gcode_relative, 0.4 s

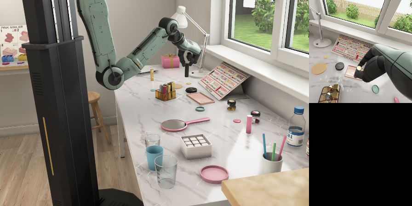R 316 442 205, -24 34 -91, 81 59 1, 4, tips 21 40 148, 22 72 150, 8 54 76, -14 52 68. Base. Camera 793 -1015 553, -39 85 -34, 91 41 -3

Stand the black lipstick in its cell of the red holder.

G91 G1 X-58.4 Y35.3 Z-18.8 A-1.8 B-1.3 C15.1 S0.0
